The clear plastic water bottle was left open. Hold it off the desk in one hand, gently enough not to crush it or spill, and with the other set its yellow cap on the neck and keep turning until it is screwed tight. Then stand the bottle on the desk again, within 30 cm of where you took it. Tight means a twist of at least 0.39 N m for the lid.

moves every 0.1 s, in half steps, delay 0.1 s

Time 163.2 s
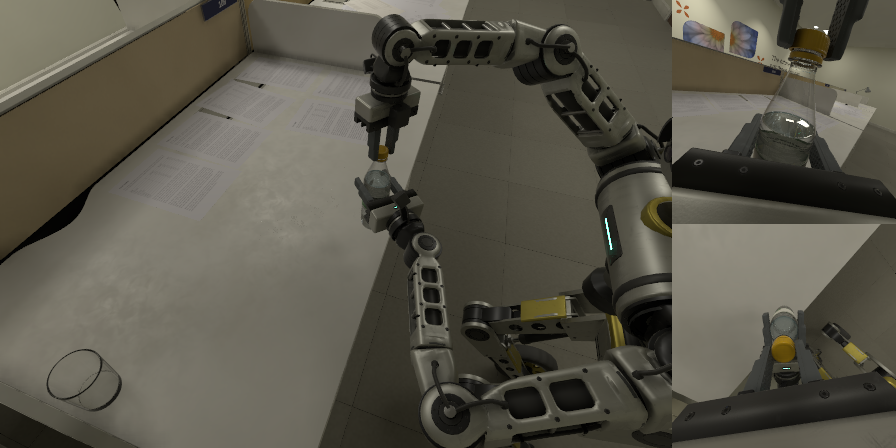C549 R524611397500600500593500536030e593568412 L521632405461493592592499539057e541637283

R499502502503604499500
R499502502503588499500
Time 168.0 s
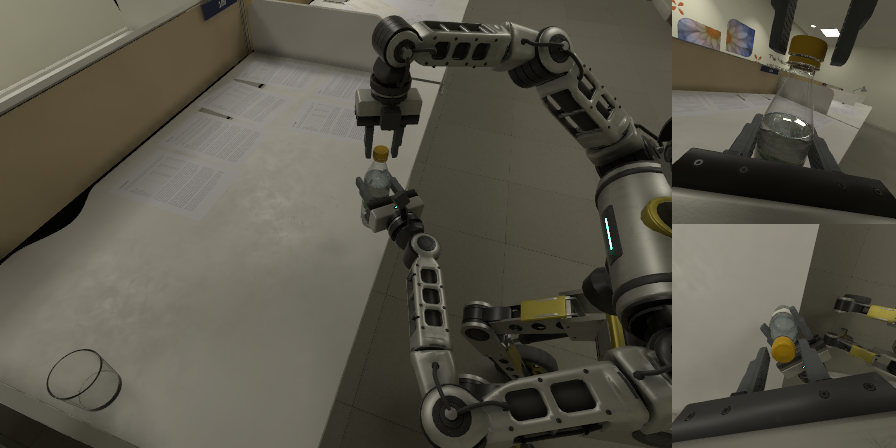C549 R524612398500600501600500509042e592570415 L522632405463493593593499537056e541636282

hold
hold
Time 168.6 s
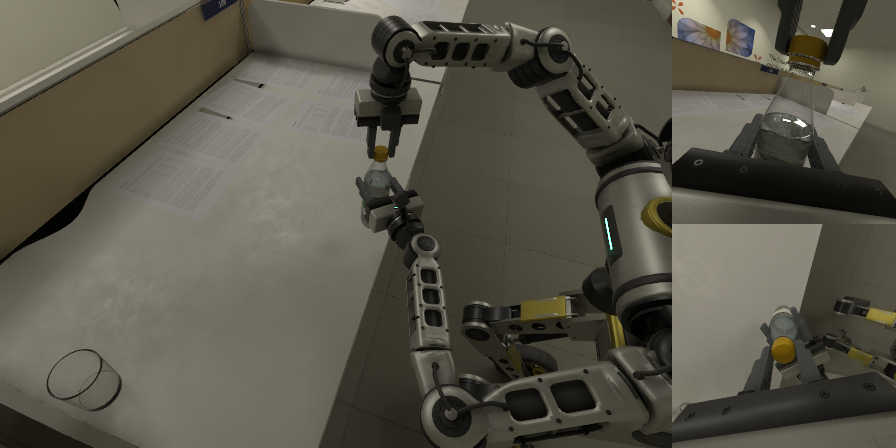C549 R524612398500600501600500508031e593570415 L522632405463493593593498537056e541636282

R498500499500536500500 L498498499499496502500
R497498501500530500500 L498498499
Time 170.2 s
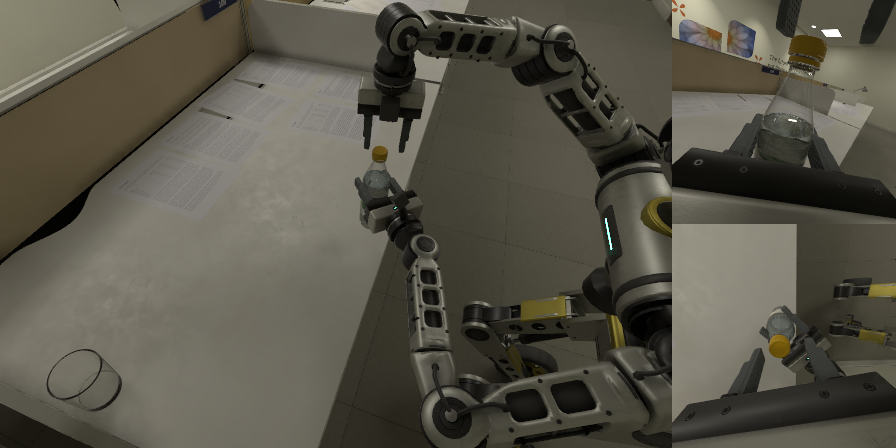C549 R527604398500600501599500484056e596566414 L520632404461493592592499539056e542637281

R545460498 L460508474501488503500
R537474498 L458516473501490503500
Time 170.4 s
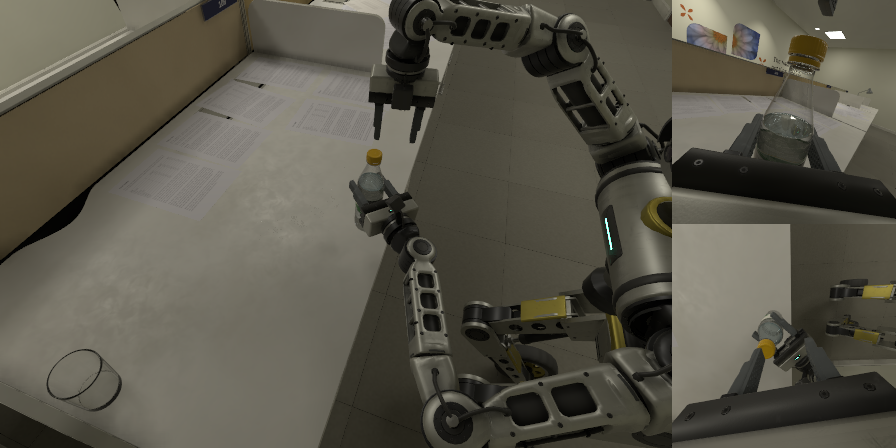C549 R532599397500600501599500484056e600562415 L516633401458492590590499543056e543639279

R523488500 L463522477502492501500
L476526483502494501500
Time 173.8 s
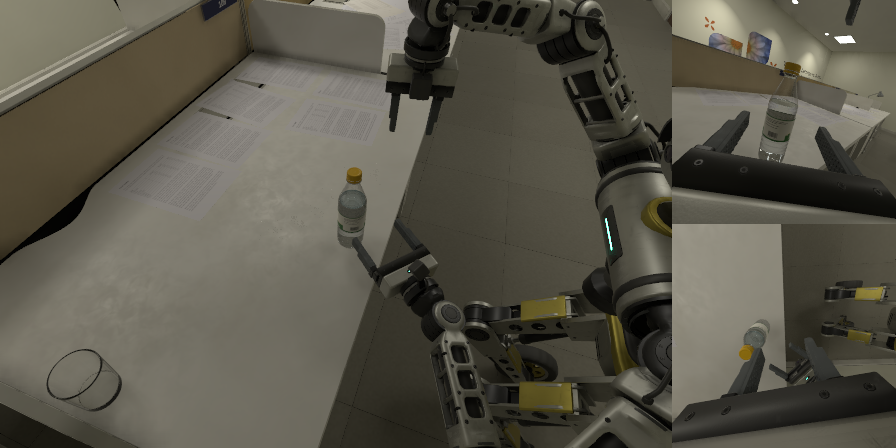C549 R536597397500600501599500484056e603560417 L522640372453491588588499548092e555643252

hold
hold
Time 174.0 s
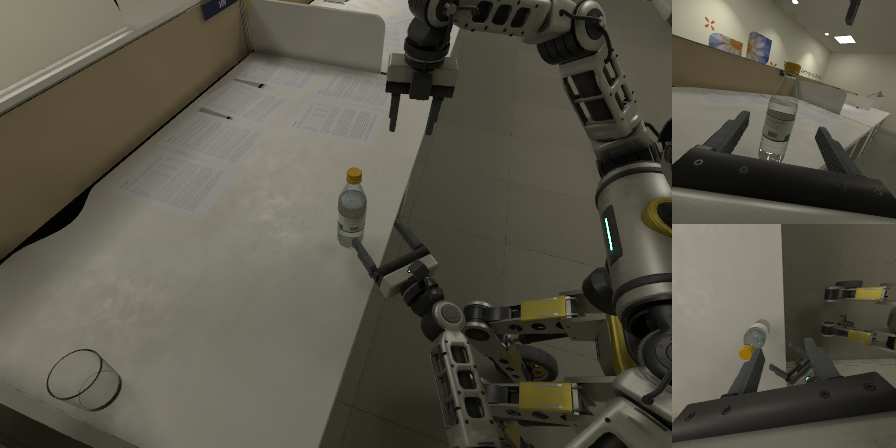C549 R536597397500600501599500484056e603560417 L522640372453491588588499548092e555643252

hold
hold
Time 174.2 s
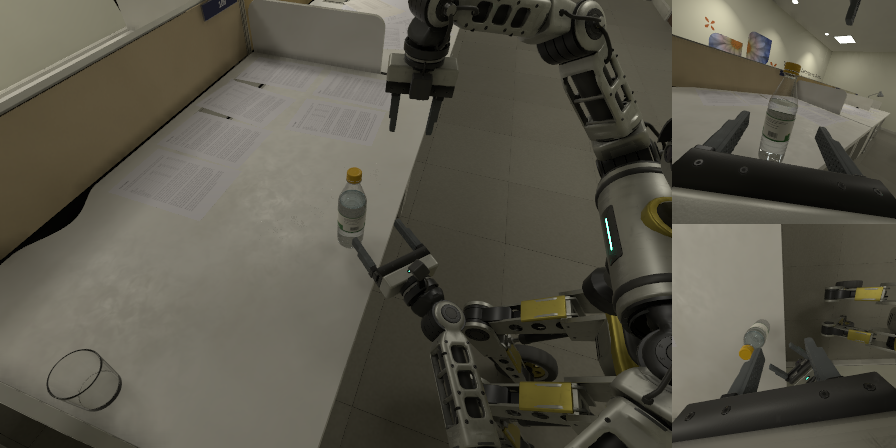C549 R536597397500600501599500484056e603560417 L522640372453491588588499548092e555643252

hold
hold
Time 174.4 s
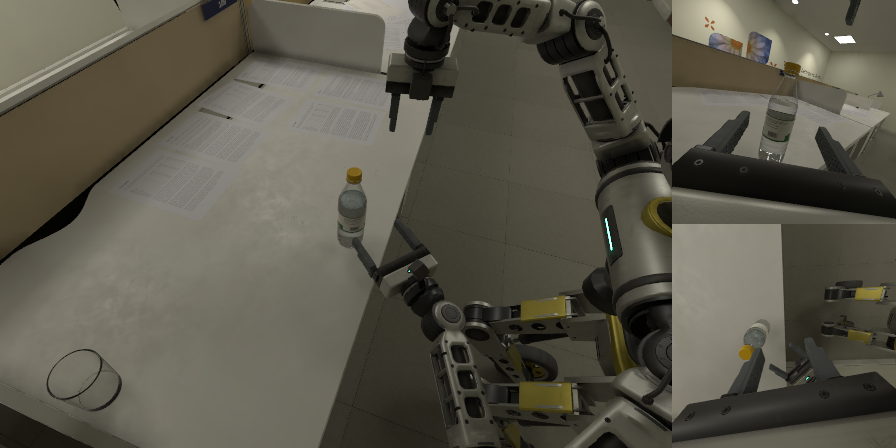C549 R536597397500600501599500484056e603560417 L522640372453491588588499548092e555643252

hold
hold
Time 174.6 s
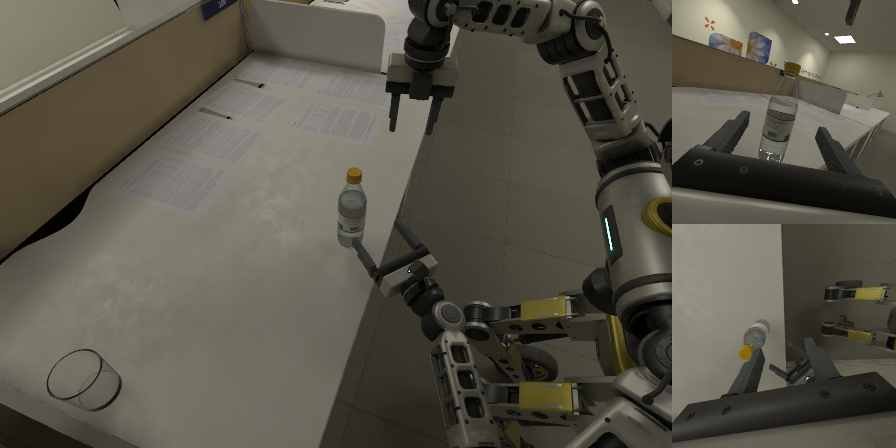C549 R536597397500600501599500484056e603560417 L522640372453491588588499548092e555643252

done
